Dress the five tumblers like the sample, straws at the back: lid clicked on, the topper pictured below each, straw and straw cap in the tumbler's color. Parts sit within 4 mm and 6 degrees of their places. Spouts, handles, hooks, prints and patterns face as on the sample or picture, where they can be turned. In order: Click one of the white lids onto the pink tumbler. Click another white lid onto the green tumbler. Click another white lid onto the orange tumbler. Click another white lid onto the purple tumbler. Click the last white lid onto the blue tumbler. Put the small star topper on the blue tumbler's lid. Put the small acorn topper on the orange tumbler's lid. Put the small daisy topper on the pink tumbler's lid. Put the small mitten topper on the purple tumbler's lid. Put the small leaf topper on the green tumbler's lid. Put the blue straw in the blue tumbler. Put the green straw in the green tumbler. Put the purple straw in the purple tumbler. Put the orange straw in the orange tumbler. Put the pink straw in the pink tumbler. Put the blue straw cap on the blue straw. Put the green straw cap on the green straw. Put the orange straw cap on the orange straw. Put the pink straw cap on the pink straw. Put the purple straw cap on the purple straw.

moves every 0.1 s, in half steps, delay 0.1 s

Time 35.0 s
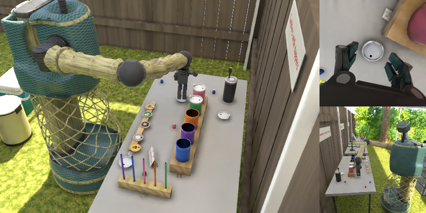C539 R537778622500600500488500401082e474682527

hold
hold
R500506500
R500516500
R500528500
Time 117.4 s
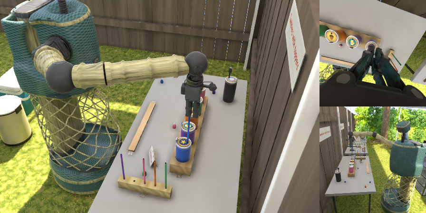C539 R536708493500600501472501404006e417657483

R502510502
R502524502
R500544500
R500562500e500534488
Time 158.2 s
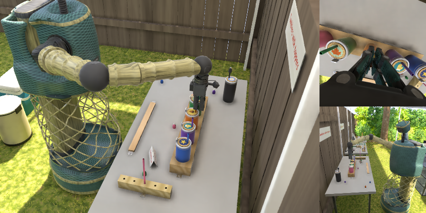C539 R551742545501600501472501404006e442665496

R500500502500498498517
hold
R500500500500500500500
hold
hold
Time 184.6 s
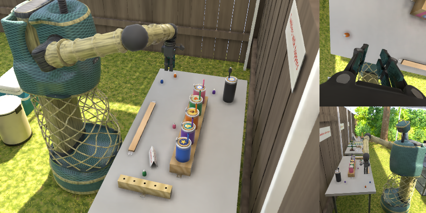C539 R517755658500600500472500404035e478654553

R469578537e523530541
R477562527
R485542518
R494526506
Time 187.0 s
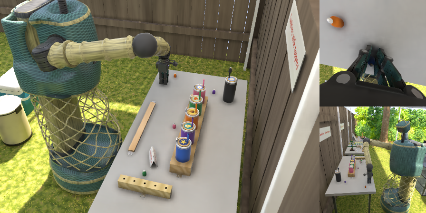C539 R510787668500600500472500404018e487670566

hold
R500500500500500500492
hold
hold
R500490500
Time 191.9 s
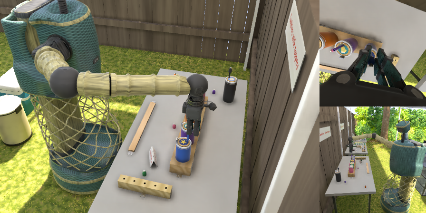C539 R538732492501600500472500404017e419662482

R494506504
R498510502
R500512500
R500510500
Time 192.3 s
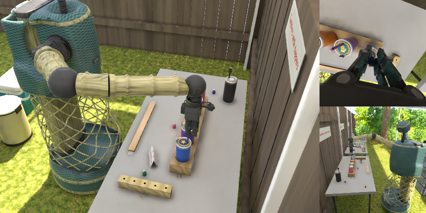C539 R537733492501600500472500404017e418663482

R500508502
R500510502
R500510502
R500512502
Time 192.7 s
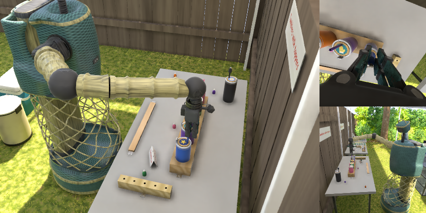C539 R537736492500600500472500404017e418664481

R500512500
R500512500
R500510502
hold
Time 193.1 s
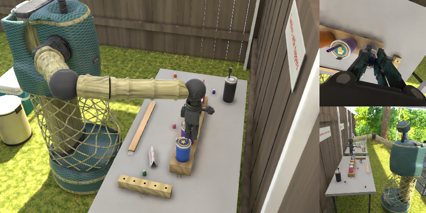C539 R537738492500600500472500404017e419664481

hold
R500502500
R500500500500500500518
hold
hold
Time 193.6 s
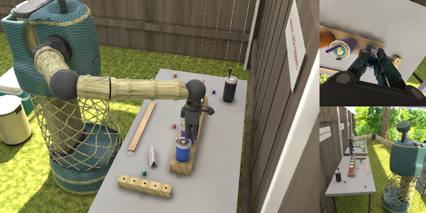C539 R537738492500600500472500404020e419664481

hold
hold
hold
R500490502
R498478502
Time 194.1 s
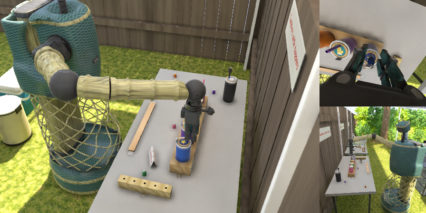C539 R537738492500600500472500404036e419665481

R496462502500502500500
R490452500500506500492
R472450495500512500500
R450458492500518500500
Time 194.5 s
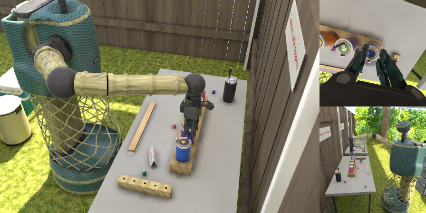C539 R536730492501600500469500405027e417662481

R428478488500526500500
R412504485500534500500
R406532485500538500500
R408556487502540502500
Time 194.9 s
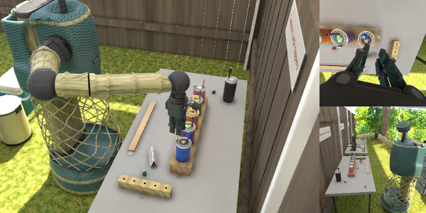C539 R519727489501600500449500414028e402660476

R418580487502542502500
R426594490500542502500
R432600490500540500500
R432602490500540500500
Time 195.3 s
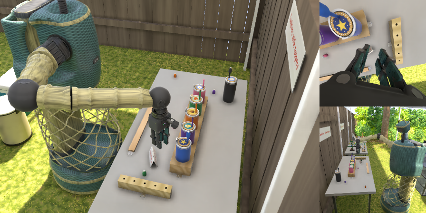C539 R501746486501600499425500434028e386667470

R434602490502538500500
R440598492502536500500
R452584494500532500500
R464564497500526500500
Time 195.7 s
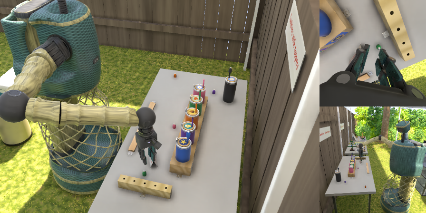C539 R487768484501600500409501458028e374676466

R478542497500518500500e486522496
R490524500500510502500e496514498
R496510500
R500502502500500500500
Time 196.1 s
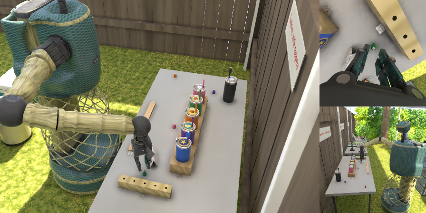C539 R483777483500600500405500470028e371681465

R500498502
hold
hold
R502504500
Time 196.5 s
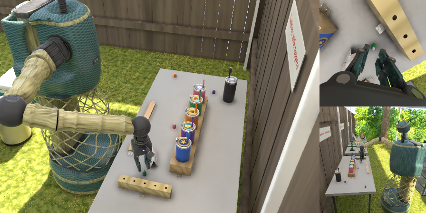C539 R483777483500600500405500469028e371681465

R500512502
R500524502
R502532502
R502534502
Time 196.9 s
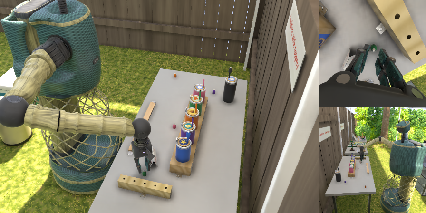C539 R483781483500600500405500469028e372681465

R500530502
R500520502
R500512502
R500506500
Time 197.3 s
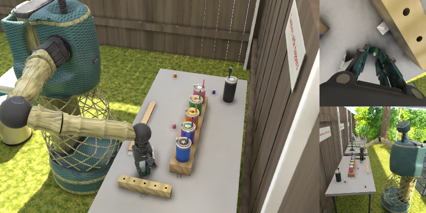C539 R484786484500600500405500469028e374683465

hold
hold
R500500502500500500484
hold
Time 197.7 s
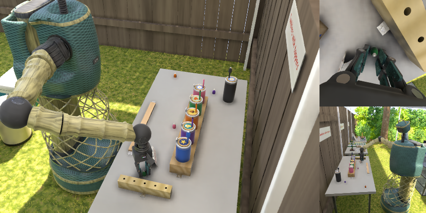C539 R483787483500600500405500469028e374683465

hold
hold
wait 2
R500488500500500500490
R500478502
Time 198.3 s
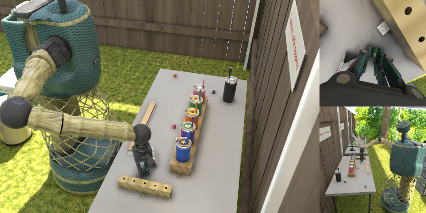C539 R484787484500600500405500469018e374683465

R502460506500496500500
R508442512498492500500
R519426525500488500500
R529416539500482500500
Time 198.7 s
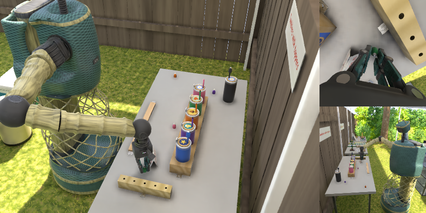C539 R484779484501600500406501466018e373681465

R542416553500478502500
R552418566500476502500e558460514
R560424574500474502500e563462516
R561428578500474500500
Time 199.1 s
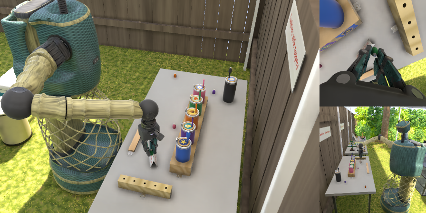C539 R493761495500600500412500452018e380673467

R563428580500474500500
R565430582500474500500
R565436584500474500500
R567444586500474498500
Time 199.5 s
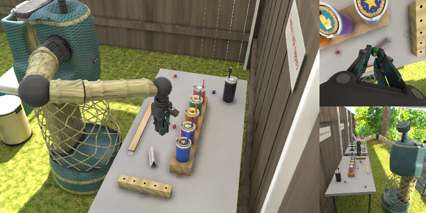C539 R507745513500600500424500435018e396663473

R571450588500474498500
R573458593500474500500
R575466595500474500500
R573472593500476500500
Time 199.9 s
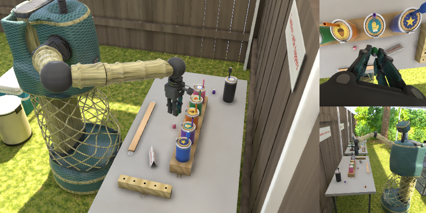C539 R522734532500600499438500421018e415655483

R575478595500476498500
R575484597502474498500
R575492595500474498500
R571498588500476498500
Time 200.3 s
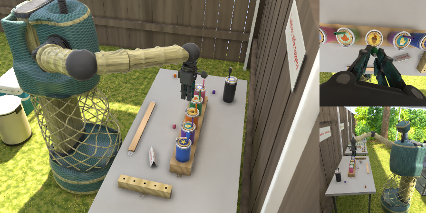C539 R539729553500600500455500411018e435651496

R558504574500480500500
R544506556500484498500
R529508535500488498500
R515508519
